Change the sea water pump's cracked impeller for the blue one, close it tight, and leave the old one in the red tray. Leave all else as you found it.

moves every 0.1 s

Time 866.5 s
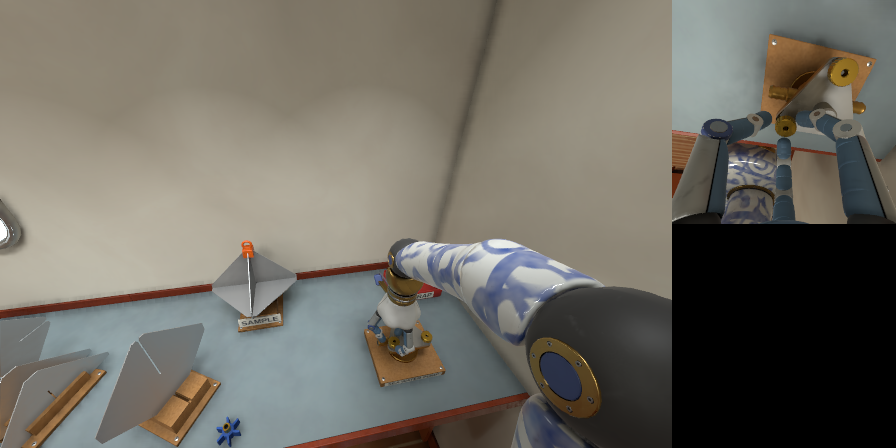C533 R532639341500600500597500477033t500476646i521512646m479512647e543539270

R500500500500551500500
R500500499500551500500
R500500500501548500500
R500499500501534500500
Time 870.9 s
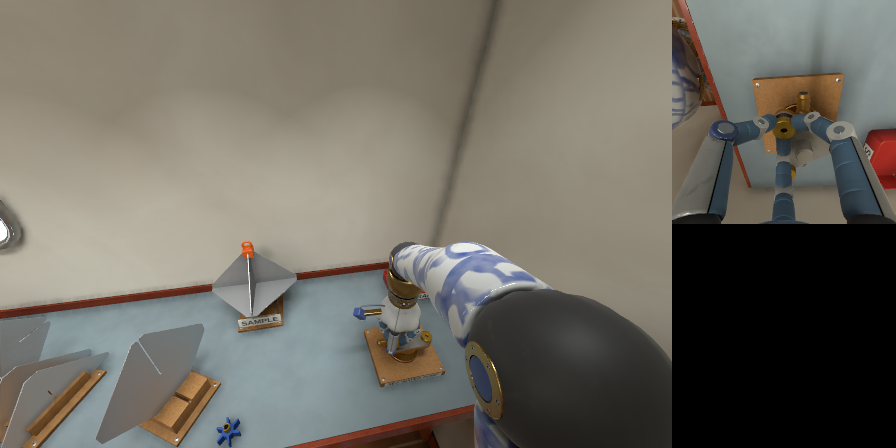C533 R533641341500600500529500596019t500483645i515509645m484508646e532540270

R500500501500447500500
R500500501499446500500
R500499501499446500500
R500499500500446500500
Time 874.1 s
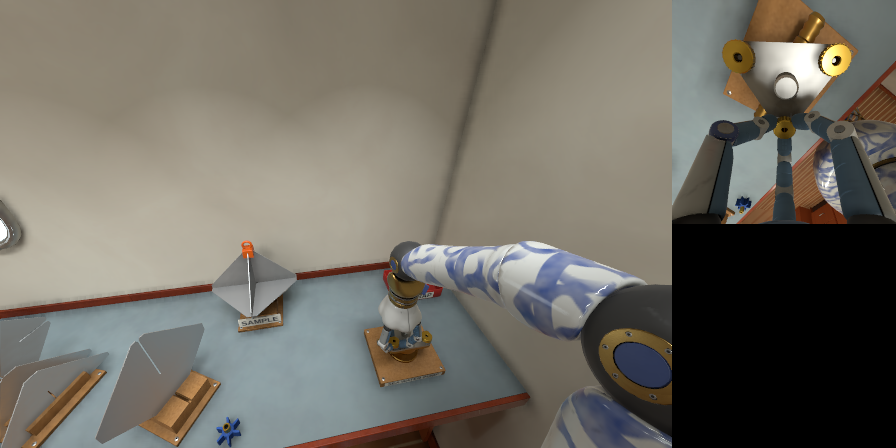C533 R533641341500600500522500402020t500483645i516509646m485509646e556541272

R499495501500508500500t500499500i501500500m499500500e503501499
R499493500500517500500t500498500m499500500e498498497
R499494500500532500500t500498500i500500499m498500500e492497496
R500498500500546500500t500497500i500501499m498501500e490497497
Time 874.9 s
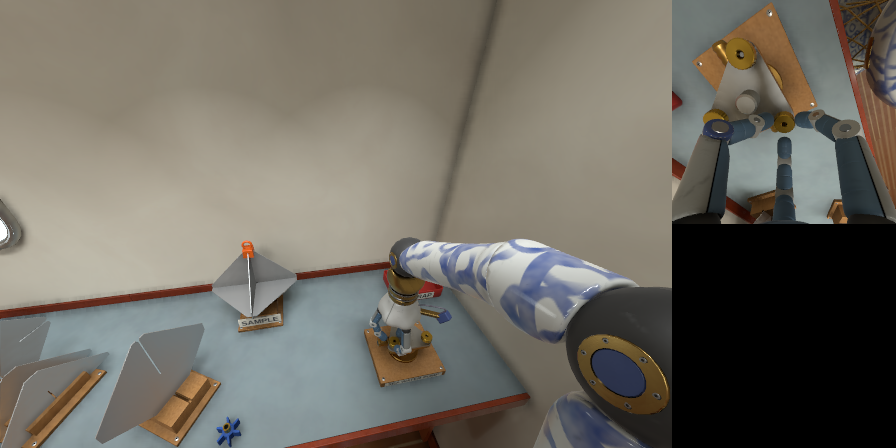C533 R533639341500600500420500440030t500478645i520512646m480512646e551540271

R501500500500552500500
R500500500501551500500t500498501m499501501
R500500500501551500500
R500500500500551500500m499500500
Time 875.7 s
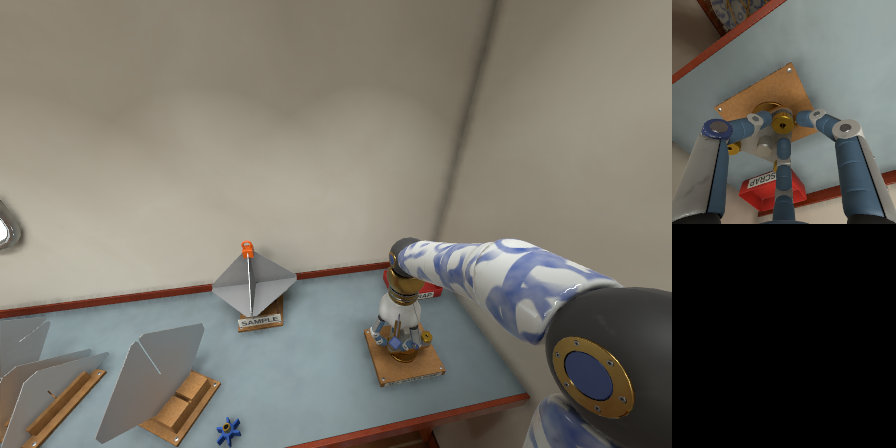C533 R533639341500600500433500574034t500475647i521512647m479512646e547539270

R500500500501551500500
R500500500501551500500
R500500500500551501500
R500500500500551501500
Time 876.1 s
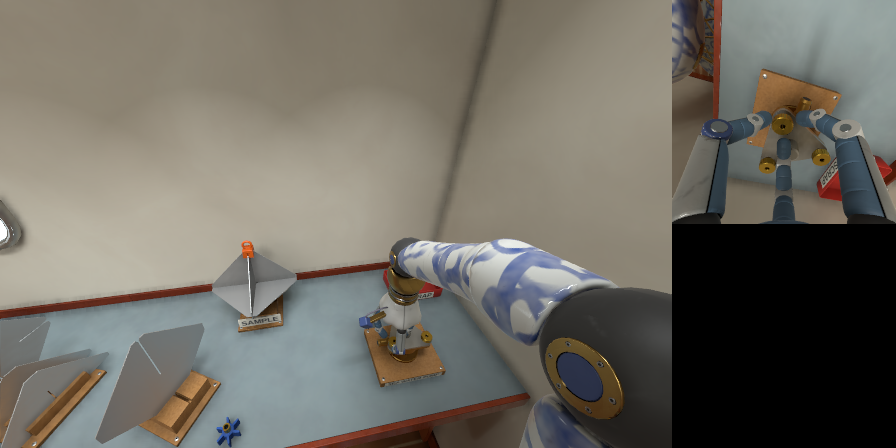C533 R533639341500600500514500599034t500475647i521512647m479512646e545539270

R500500500500552500500
R500500500500552500500
R500500500501551500500
R500499500501551500500
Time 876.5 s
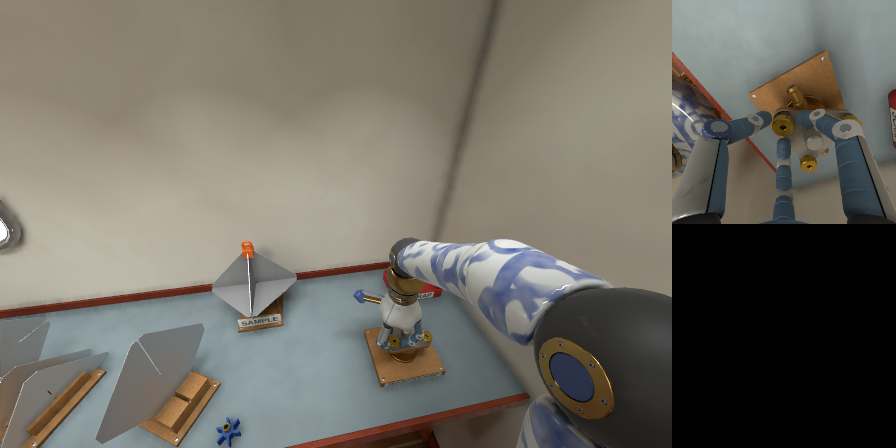C533 R533639341500600500574500568034t500475647i521512647m479512646e544539270

R500499499500551500500
R501500500500552500500
R501500500500551500500
R500500500501551500500
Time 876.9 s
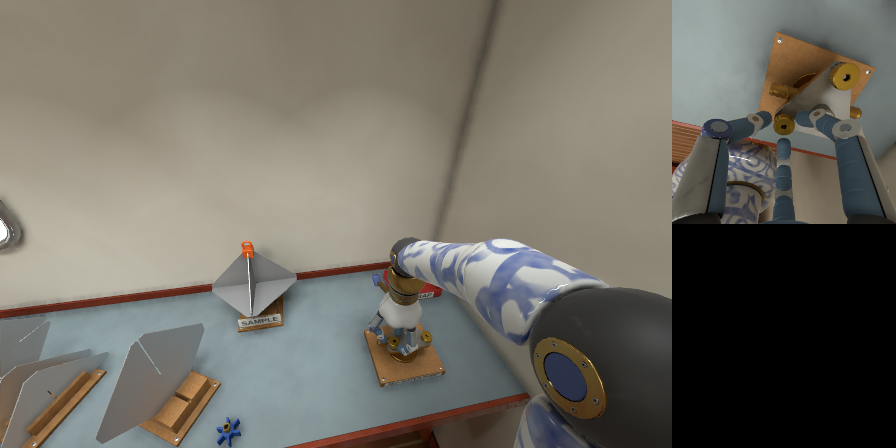C533 R533639341500600500599500487034t500475647i521512647m479512646e543539270

R500500500501552500500
R500500500500552500500
R500499500500551500500
R500499500500548500500
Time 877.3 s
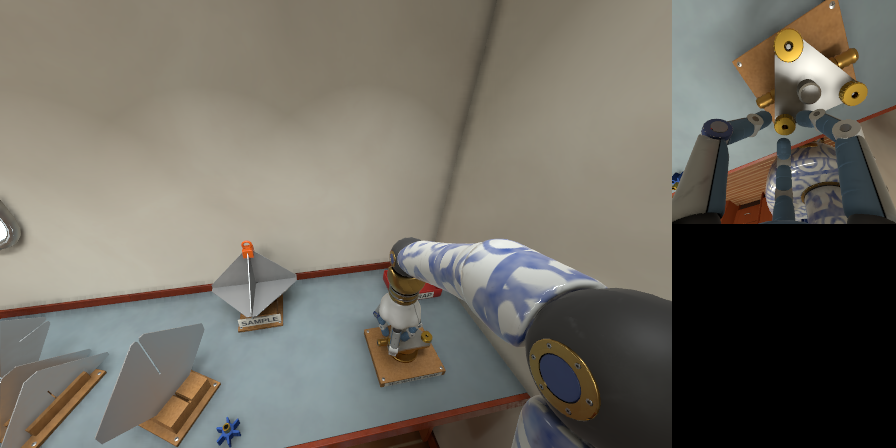C533 R533639341500600500561500421034t500475647i521512647m479512646e543539269

R500500499500533500500
R500500500500516500500
R500500500500509500500
R500500500500508500500
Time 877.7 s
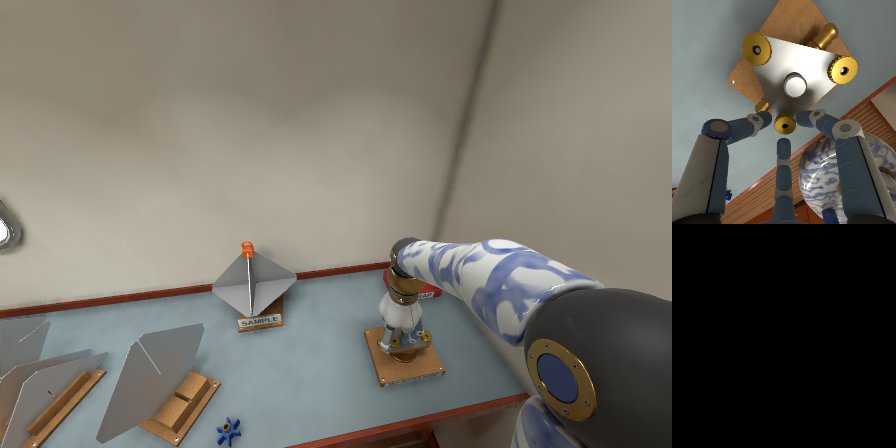C533 R533639341500600500538500407034t500475647i521512647m479512646e542539269

R500500500500508500500
R500500500500508500500
R500500500500508499500
R500500500500507499500e493500499
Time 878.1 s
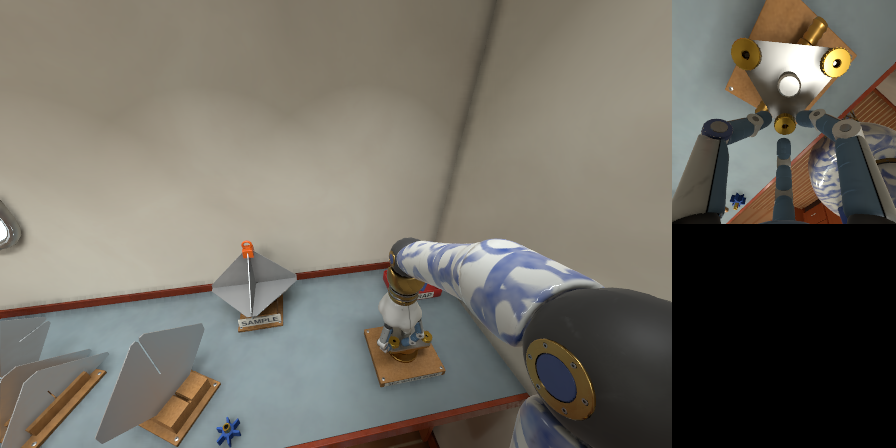C533 R533639341500600500526500403034t500475647i521512647m479512646e542539270

R500500500500507500500
R500500500500508500500
R501500500500508500500e479500498
R500500499500508500500e478501498
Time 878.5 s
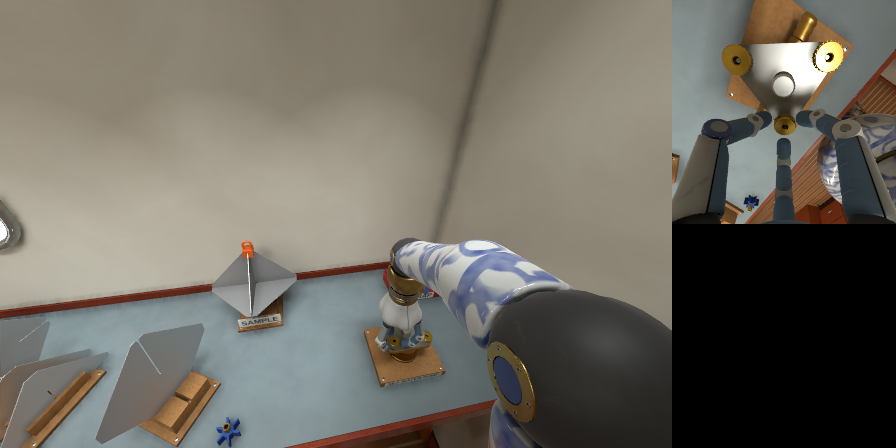C533 R533639341499600500515500401034t500475647i521512647m479512646e536539269

R501500499500510499500e476502498
R501501500500514499500e469504500
R500500501501514499500e467506500
R501499501501508499500
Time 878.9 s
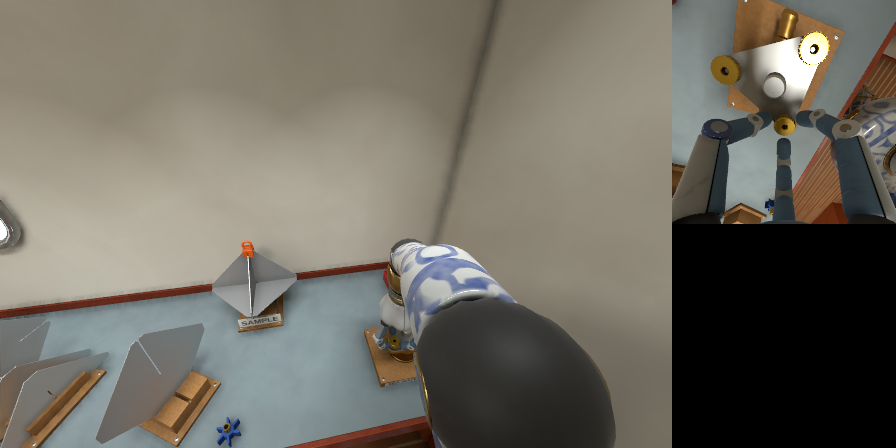C533 R533639341500600500498500400034t500475647i521512647m479512646e524541269

R501499500500503500500
hold
hold
R500503500t500504500i496498500m503499500e494502501
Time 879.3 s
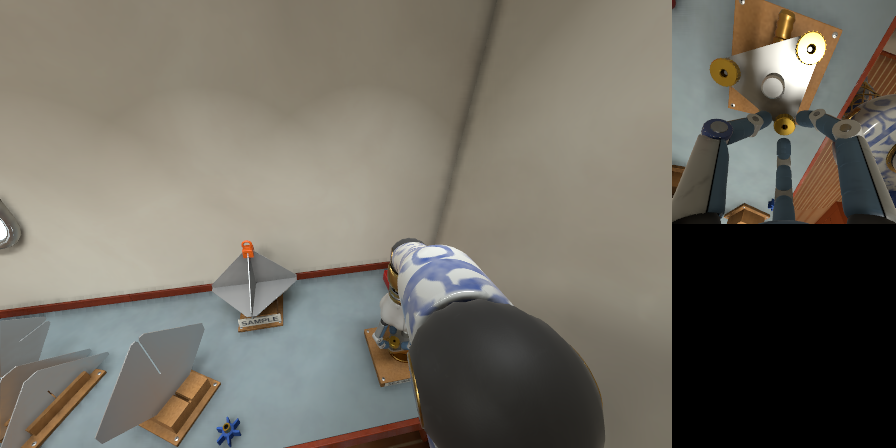C533 R533639341500600500495500400033t500476647i521512647m479512646e522541269

R500506499t500505500i495497500m504498500e491503502
R500505500t500505500m504498500e494502502
Rt500505500i495497500m504498500e498500501
R500500500t500503500i499500500m504498500
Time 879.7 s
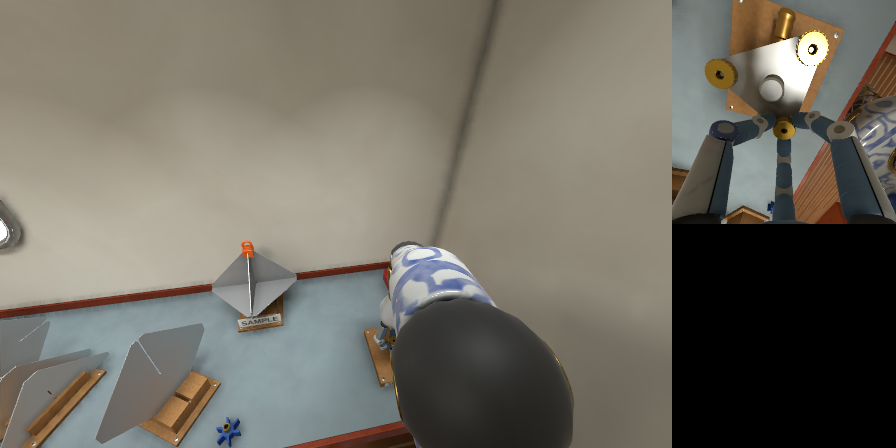C533 R533641341500600500495500400023t500481647i517510647m483510647e520542270

Rt500501500i498499499m501499500
Rt500509495i487493493m511493494
R500500500500496500500t500518490i476486485m521488486
R500500500500477500500t500523486i471483479m527484480e503499499
R500499500500457500500t500522488i472484480m526485482
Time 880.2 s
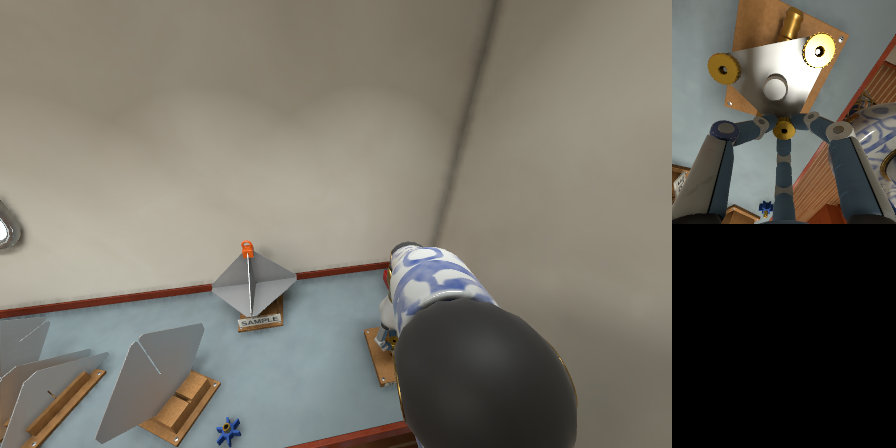C533 R533641341500600500510500401019t500483646i515509646m484508645e520542269

R500499500500448500500
R499499500499446500500
R499499500499446500500i474483481
R500499500500447500500
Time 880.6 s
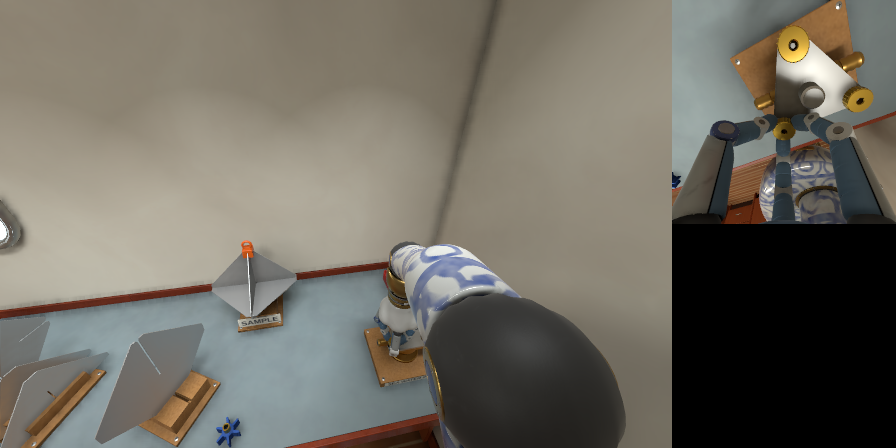C533 R533641341500600500579500438019t500483646i514510646m484508645e526541269

R500499500500447500500
R500499500499446500500
R500499500499446500500i474482481m527487482
R500499500499446500500
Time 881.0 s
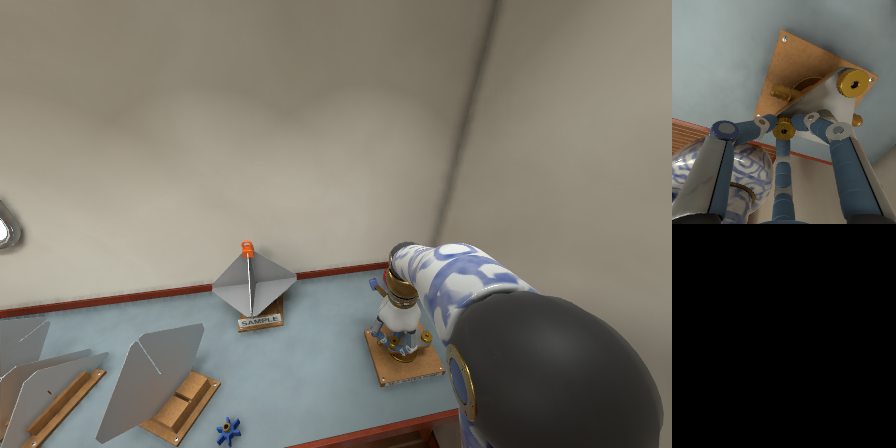C533 R533641341500600500599500515019t500483646i514510646m484508646e530540269

R500499500499446500500
R500499500499446500500
R500499500500447501500
R500499500500447500500i475481481m528487482
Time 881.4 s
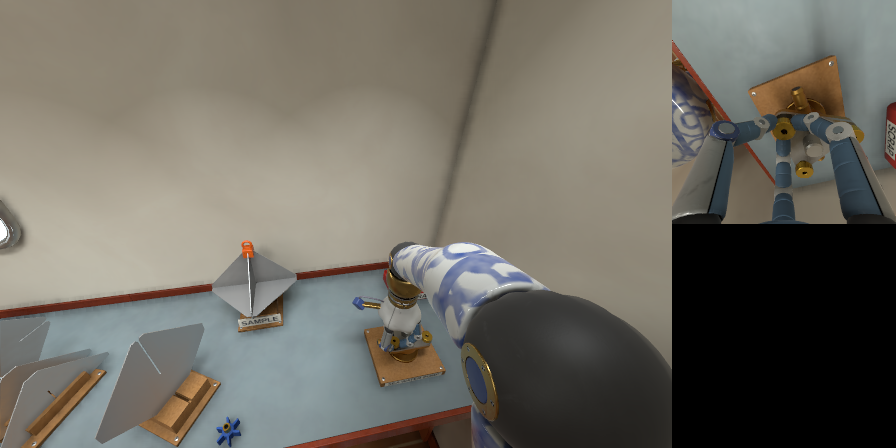C533 R533641341500600500557500582019t500483646i514509646m484508646e532540269

R500499500499446500500
R500499500499446500500
R500499501499446500500
R500499501500446500500
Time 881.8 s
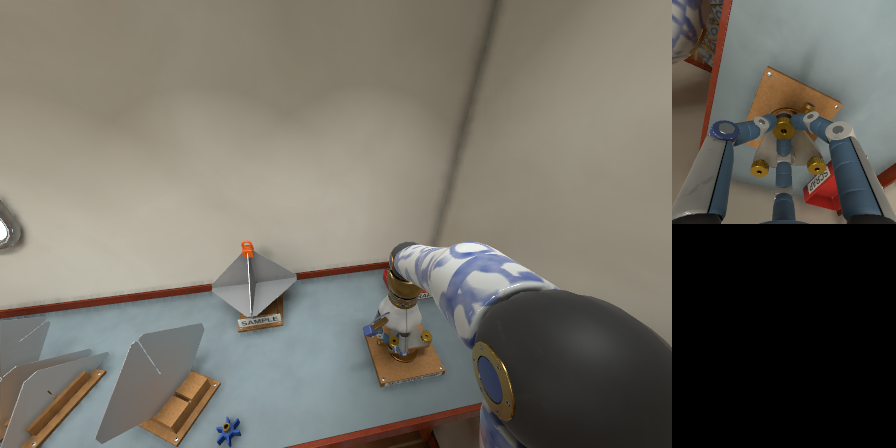C533 R533641341500600500479500598019t500483646i515508646m484509646e533540270

R499499501500446500500
R499499500500446500500
R499499500499446499500e498500500
R499499500499446499500
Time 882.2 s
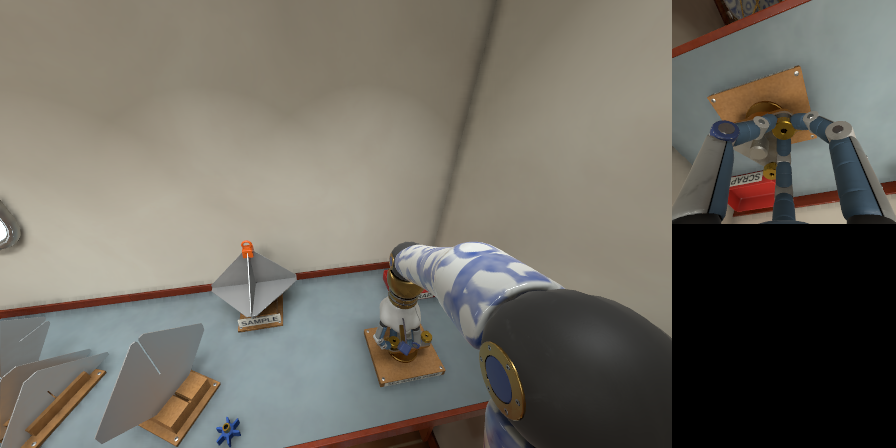C533 R533641341500600500414500551019t500483646i515508646m485509645e534539269

R499500501500446500500
R500499501500447500500
R499499500500446500500
R499499500499446500500
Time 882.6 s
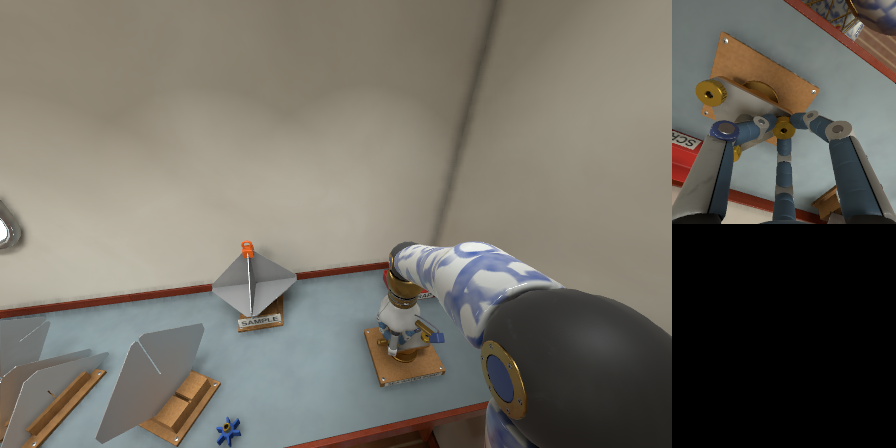C533 R533641341500600500404500472019t500482646i516507646m485509645e535539269

R500498500499446500500i473484481m525487483
R499498500500446500500
R499498500500446500500
R499497500500449500500
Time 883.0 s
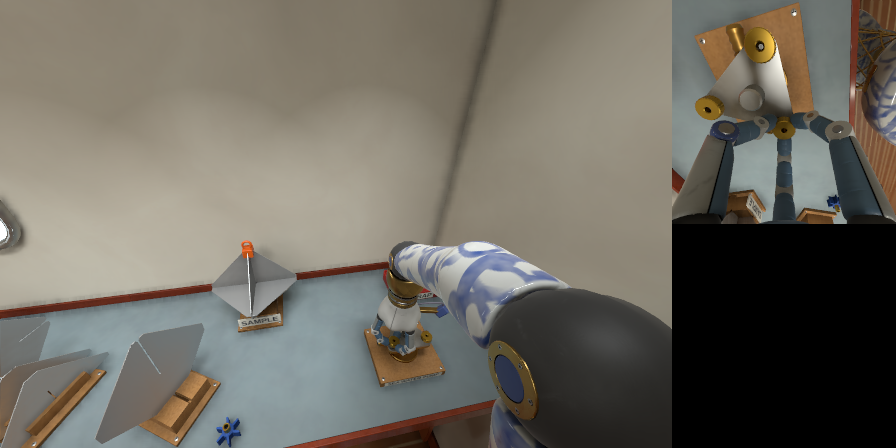C533 R533640341500600500455500411019t500482646i516508646m486509645e536539270

R500498500500466500500
R500499500500483500500
R500500500500490500500
R500500500500492500500e505500501
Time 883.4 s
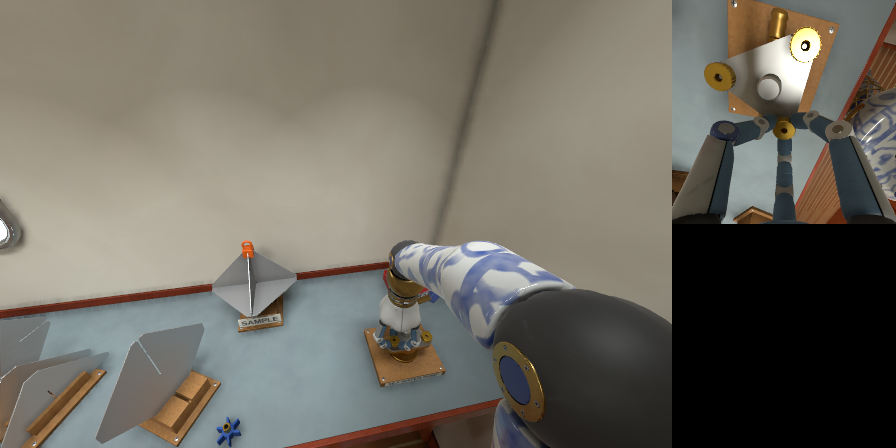C533 R533640341500600500489500401019t500483646i516508646m486509645e537539269

R499501500499492500500e511500502
R500500500499492501500e516500503
R500500500500492501500t500522487i472485480m524485483e518500502
R499500500500492500500e519501502
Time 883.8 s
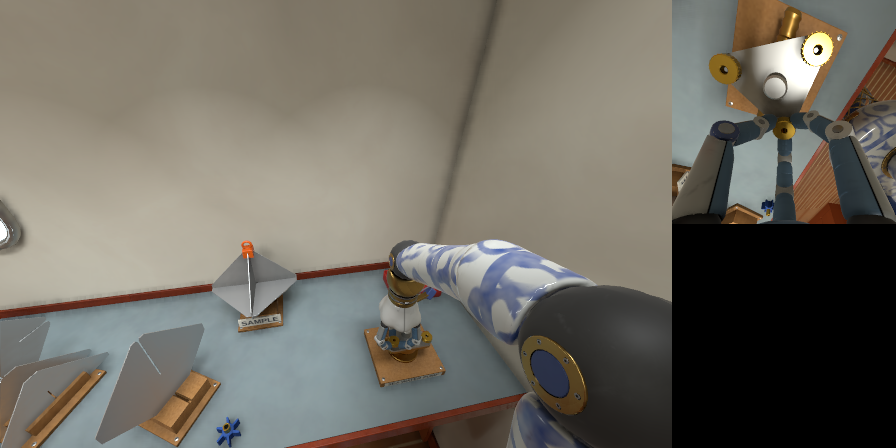C533 R533640341500600500502500400019t500483646i516508646m486509645e543539270

R499499500500492500500e520502502
R499499500500492501500e520502502
R499499500500492501500e519502502
R498499500500492501500e518503503
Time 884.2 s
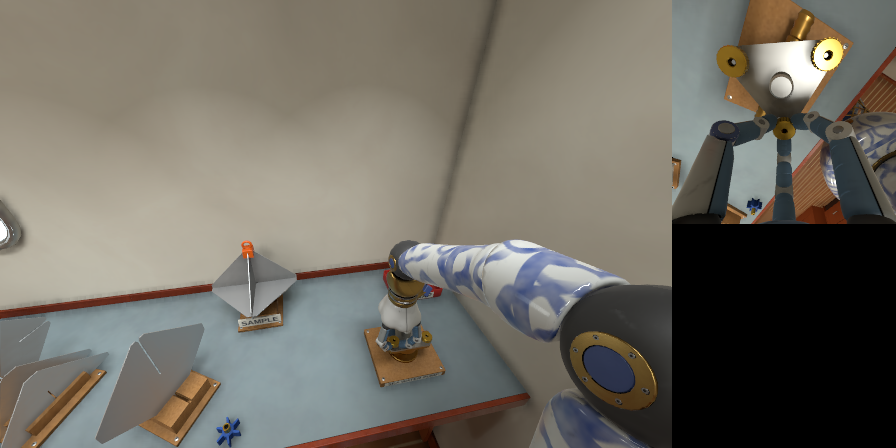C533 R533640341501600500514500401019t500483646i515509646m485509645e551540271

R498499500500492501500e517503502
hold
R499499501500498500500
hold
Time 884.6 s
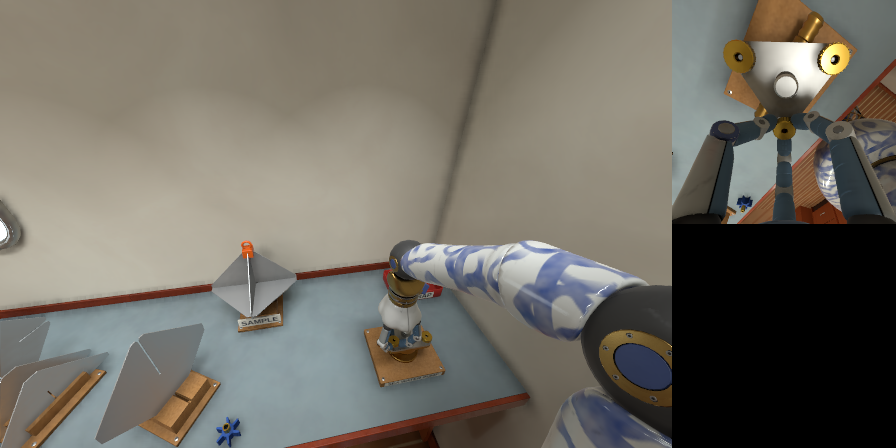C533 R533640341500600500521500402019t500483645i515509646m485509645e556541272

hold
R498496500
R498492500500502500500
R499488500501512500500
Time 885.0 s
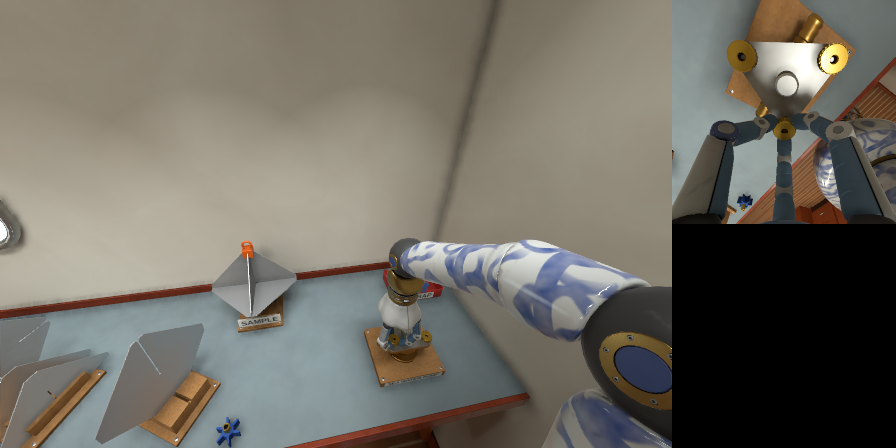C533 R533638341500600500521500402019t500483645i515509646m485509645e555541271

R499486500500523500500
R490486499500533500500
R480490497500541500500
R473494496500546500500
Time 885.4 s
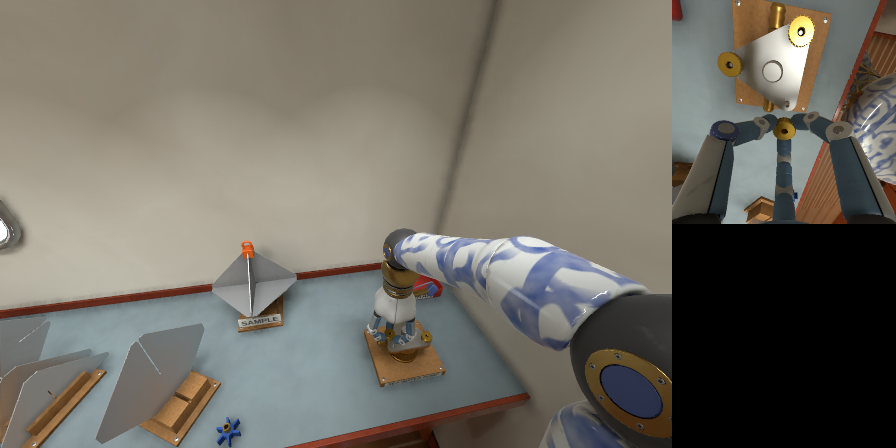C533 R528633340500600500473500404019t500483645i515509646m485509645e549539268

R473497496500549501500
R486499498501551501500
R497499499500552500500
R490502499500551500500t500521488i473482480
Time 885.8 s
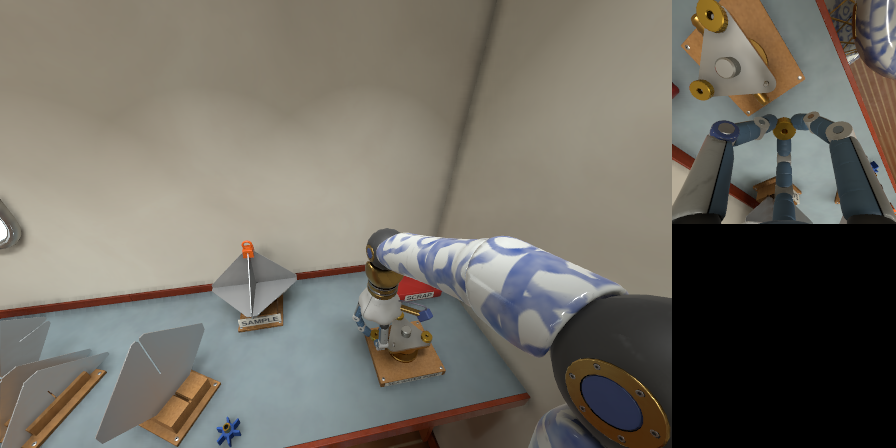C533 R521632339500600500414500449019t500483645i515509646m485509645e546539268

R477505497500551500500
R472511496500551501500
R475517497500551501500
R482523497500551500500
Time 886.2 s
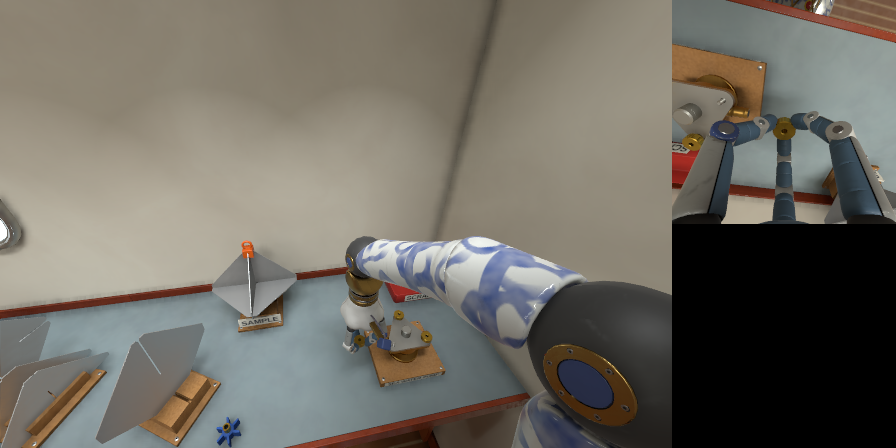C533 R512636338500600500401500514019t500483646i515508646m485509645e544540273

R488528498501551500500e501505517
R494530499501552501500
R498531499500549501500
R499529499500536500500
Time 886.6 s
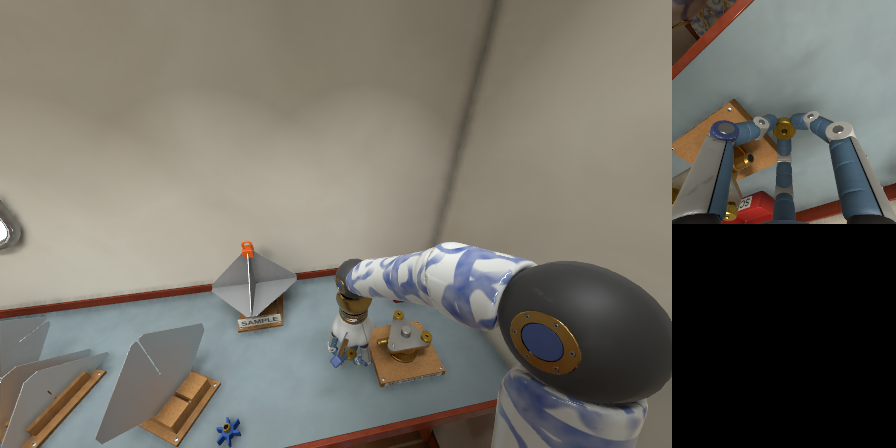C533 R508650337500600500446500584019t500483646i515508646m485509645e544543281

R500527499500521500500
R500522499501510501500
R500516500
R500511500
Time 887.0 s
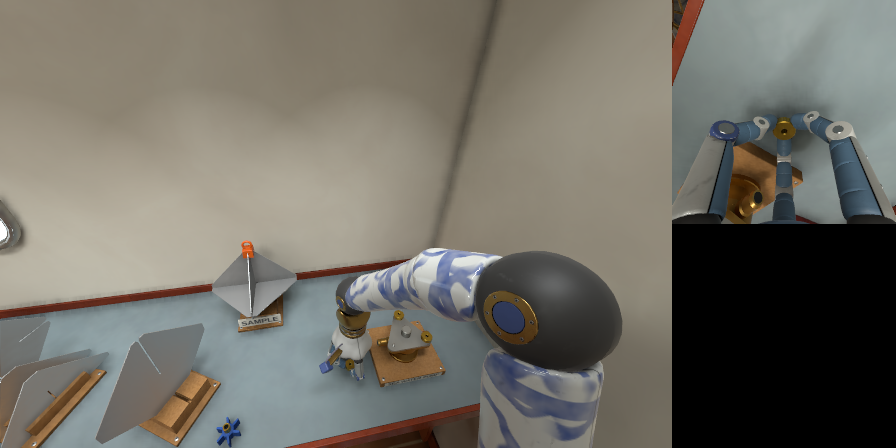C533 R507661337500600500465500594019t500483646i515508646m485509645e543545287

R501508500
R500504500
R500501499
hold
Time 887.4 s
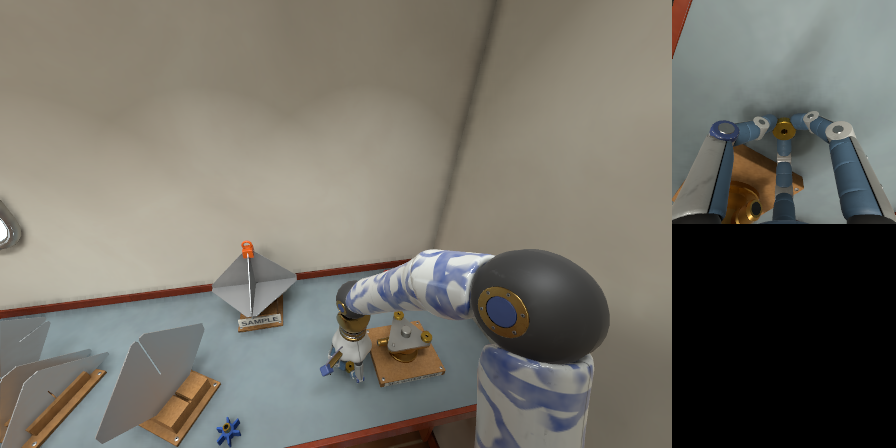C533 R507663337500600500465500594019t500483646i515508646m485509645e543546288

hold
R500501500500499499500t500511495i485491492m514492493
R500500500500498499500t500500499i499500500m501500500
R500500500499498500500t500499500i501500500m499500500
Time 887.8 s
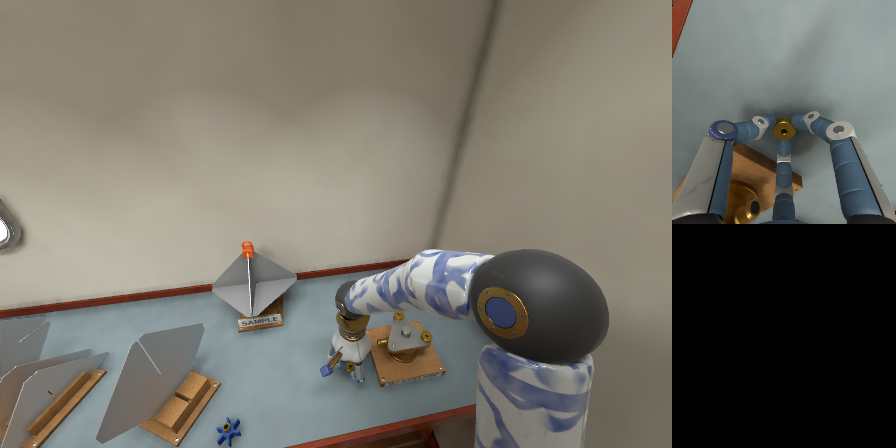C533 R508663337500600501463500593021t500482646i516509646m484509646e543546288

Rt500499500i501500500m499501500
R500496499500501500500t500499500i501500500m499501500
R500490499500502500500t500498500i502501500m498501500
R500485500t500493500i507504500m494503500
